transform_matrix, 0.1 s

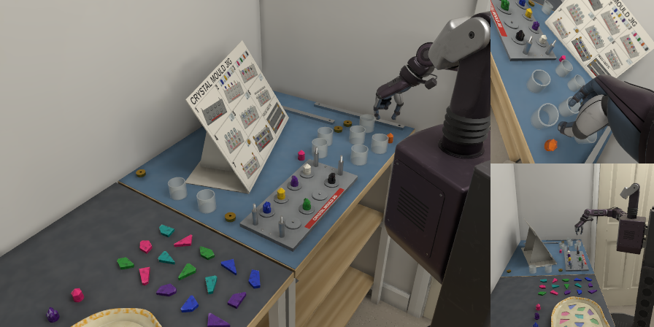R 512 -263 108, -1 1 -100, 54 84 0, 18, tips 12 18 104, 13 61 106, 6 36 62, -8 34 55, -18 33 50. Base. Camera -375 555 759, 76 -32 -57, -42 -90 -6
matrix: -0.839 0.545 -0.007 0.512 0.544 0.839 0.007 -0.263 0.009 0.002 -1.000 0.108; gripper: 0.018; thumb: 0.012 0.018 0.104; index: 0.013 0.061 0.106; middle: 0.006 0.036 0.062; ring: -0.008 0.034 0.055; little: -0.018 0.033 0.050
base: 0.000 0.000 0.000

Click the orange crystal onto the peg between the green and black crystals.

matrix: -0.761 0.649 0.002 0.525 0.649 0.761 0.000 -0.298 -0.002 0.001 -1.000 0.079; index: 0.013 0.060 0.105; ring: -0.008 0.034 0.056; little: -0.017 0.033 0.049
